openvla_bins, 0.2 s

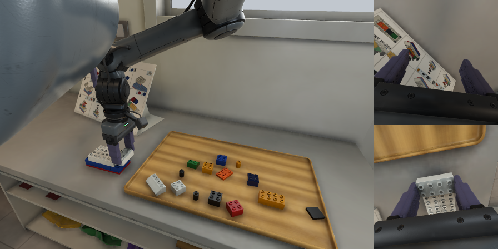R -199 90 645, -2 88 47, -31 45 -84, 62. L -398 -152 773, -2 88 48, -99 3 -10, 94. Base. Camera 451, 2 -88 -47

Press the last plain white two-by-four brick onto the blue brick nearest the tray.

128 132 130 128 128 128 134 128 128 128 128 128 128 255 128 128 128
